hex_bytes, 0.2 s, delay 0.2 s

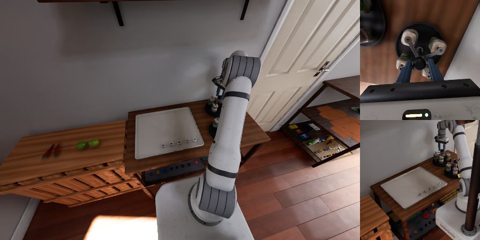R 290 532 711, 0 100 -1, -52 0 85, 37. Base. Camera 1527, 0 74 67, 100 0 0

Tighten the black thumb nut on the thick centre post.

8017FF8028018007C3AAB800800800
